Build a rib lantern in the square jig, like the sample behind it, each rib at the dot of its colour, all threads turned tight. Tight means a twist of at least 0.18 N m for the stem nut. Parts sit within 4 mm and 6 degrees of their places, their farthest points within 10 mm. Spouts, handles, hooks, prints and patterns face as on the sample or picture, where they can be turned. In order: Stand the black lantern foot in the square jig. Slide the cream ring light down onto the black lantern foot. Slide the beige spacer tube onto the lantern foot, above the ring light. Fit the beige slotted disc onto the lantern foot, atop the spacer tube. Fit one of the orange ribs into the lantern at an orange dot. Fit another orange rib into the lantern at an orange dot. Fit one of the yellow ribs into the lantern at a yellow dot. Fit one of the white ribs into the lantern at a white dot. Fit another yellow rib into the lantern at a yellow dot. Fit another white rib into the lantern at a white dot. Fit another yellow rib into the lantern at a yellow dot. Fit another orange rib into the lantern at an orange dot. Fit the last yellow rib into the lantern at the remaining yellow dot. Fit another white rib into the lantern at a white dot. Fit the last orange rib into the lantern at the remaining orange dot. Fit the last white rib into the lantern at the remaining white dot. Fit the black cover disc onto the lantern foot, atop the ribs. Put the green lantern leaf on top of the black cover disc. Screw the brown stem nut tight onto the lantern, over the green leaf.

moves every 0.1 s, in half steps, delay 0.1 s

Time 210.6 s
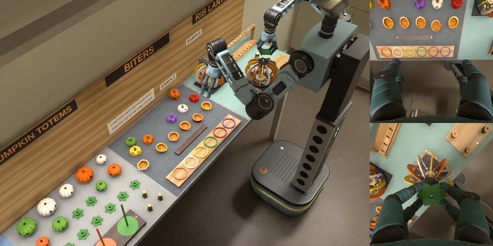C549 R607824666500600501600500496031t519477631i519524631m481524630r481476631e664760716 L528793565500600500564500576112t519566631i519434631m481434631r481566631e572772512

R502532496498500501500
hold
hold
hold
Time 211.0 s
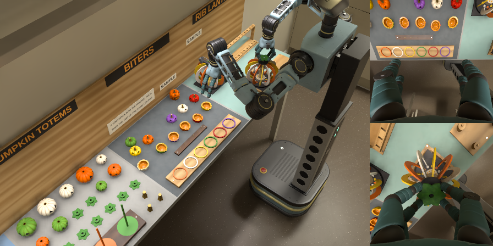C549 R606831664500600500600500496031t519477631i519524631m481524630r481476631e661763715 L529793565500600500564500576112t519566631i519434631m481434631r481566631e572772512

hold
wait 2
R503500500500498500500
R501502502500496500500
R501504502
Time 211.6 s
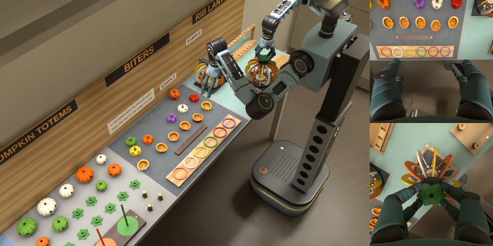C549 R606831664500600500600500496031t519477631i519524631m481524630r481476631e661763715 L529793565500600500564500576112t519566631i519434631m481434631r481566631e572772512

R503508503
R504510502
R503512500
R503512500
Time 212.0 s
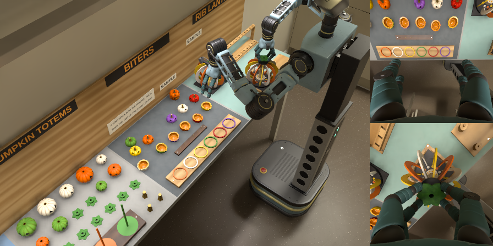C549 R605832664500600500600500498031t519477631i519524631m481524630r481476631e661764715 L529793565500600500564500576112t519566631i519434631m481434631r481566631e572772512

R503512500
R503512500
R503512500
R503510500
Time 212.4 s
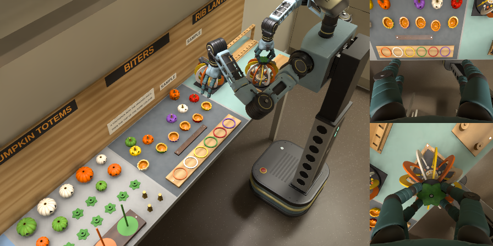C549 R605834664500600500600500498031t519477631i519524631m481524630r481476631e661765715 L529793565500600500564500576112t519566631i519434631m481434631r481566631e572772512

hold
hold
hold
R503500500500496500500
R503498500500490500500
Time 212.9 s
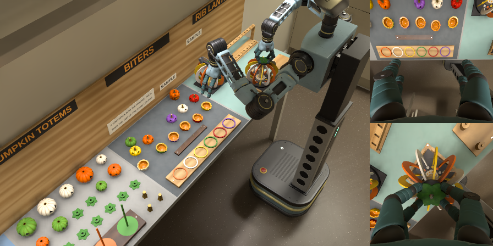C549 R605836664500600500600500498031t519477631i519524631m481524630r481476631e661766715 L529793565500600500564500576112t519566631i519434631m481434631r481566631e572772512

R503498500500480500500
R503498500500470500500e500492500
R503498500500462500500
R503498500500456500500
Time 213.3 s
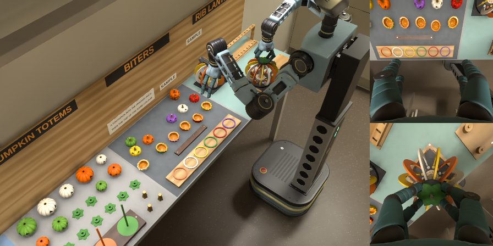C549 R605835664500600500600500507031t519477631i519524631m481524630r481476631e661766715 L529793565500600500564500576112t519566631i519434631m481434631r481566631e572772512

R503498500501452502500
R501498502500452503500
R501500502498456501500
R503502500500464500500
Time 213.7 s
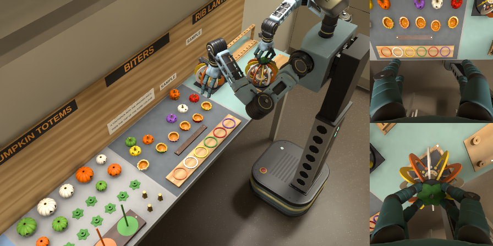C549 R605835664499600501594500533031t519477631i519524631m481524630r481476631e661765715 L529793565500600500564500576112t519566631i519434631m481434631r481566631e572772512

R503502500500476500500
hold
hold
hold
